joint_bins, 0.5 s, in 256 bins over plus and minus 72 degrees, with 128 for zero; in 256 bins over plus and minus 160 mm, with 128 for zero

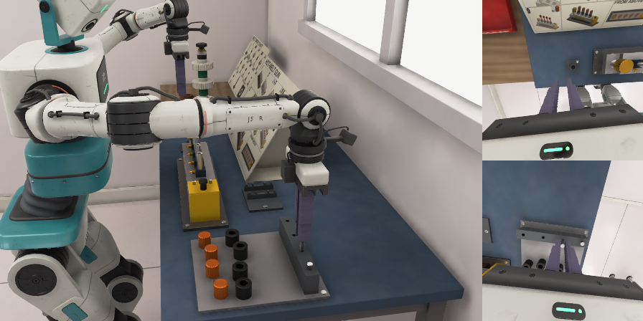R joints 110 52 -115 63 104 -87 9, 548 -450 92, 1 -1 -100, -1 -100 1, 11. L joints 113 66 -88 121 -70 105 -119, 353 284 179, 0 0 -100, 7 -100 0, 21. Torso joints 332. Base. Camera 294 -1216 627, 15 89 -43, 99 -17 -1

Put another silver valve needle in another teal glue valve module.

140 131 133 159 129 119 156 0 128 128 128 128 128 128 128 41 129 128 128 128
